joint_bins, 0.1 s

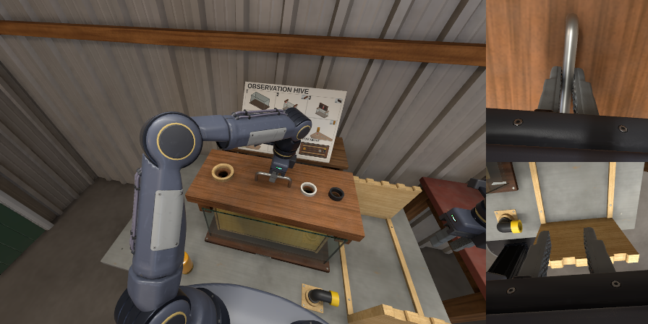R joints 31 6 2 96 -19 69 -23, 362 -450 401, 0 0 -100, -1 -100 0, 36. L joints -22 43 18 75 -35 83 136, 490 14 395, 0 14 -99, 100 -3 0, 12. Torso joints 574. Base. Camera 53 17 891, 69 17 -71, 23 -97 0

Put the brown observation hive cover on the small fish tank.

128 128 128 128 128 128 128 83 127 130 127 126 128 129 130 0 128 128 128 128
